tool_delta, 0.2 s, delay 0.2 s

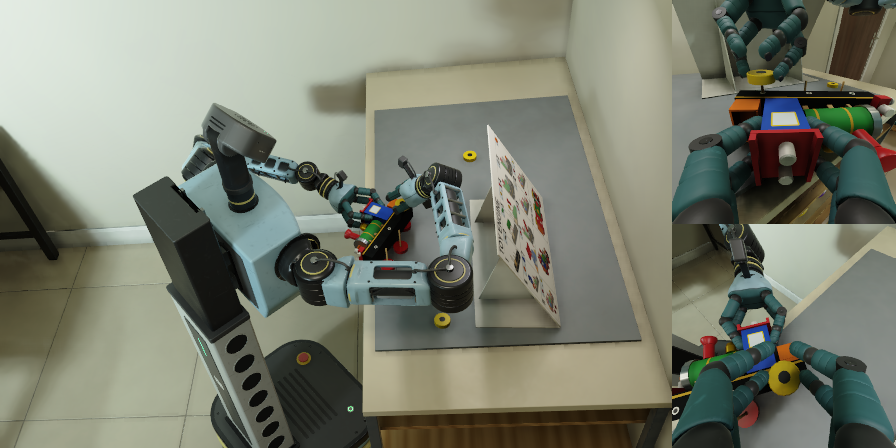R -1 1317 1322, -47 71 52, 74 0 67, 14, tips 19 -17 129, 19 13 128, -19 25 131, -19 -24 131. L -73 1387 1333, 78 19 -59, -60 -3 -80, 38, tips 19 27 131, 19 -27 130, -19 -27 131, -19 27 131. Base. Camera 2213, -9 72 68, 99 13 0

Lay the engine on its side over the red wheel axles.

R491500509t500500500i500500500m500488497r500511497 L500500500500500500485t500490498i500518495m500519494r500481495 B500500500
